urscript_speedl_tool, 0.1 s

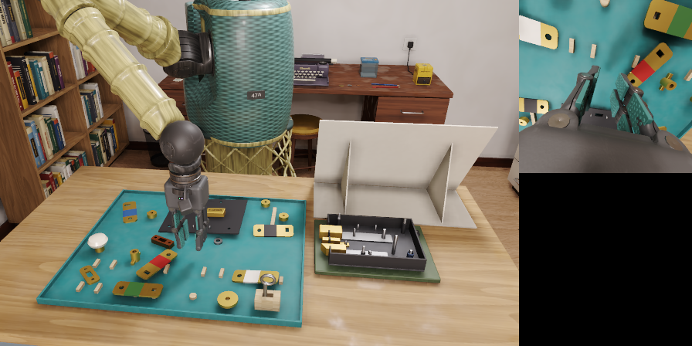R -154 568 752, 0 100 0, -98 0 18, 30. Base. Camera 641, 0 48 88, 100 0 0

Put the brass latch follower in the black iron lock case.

speedl(in_tool([0.030, 0.240, 0.026, -0.02, -0.03, 0.08]), a=5)
rq_move(187)
set_base([0.000, 0.000, 0.00])
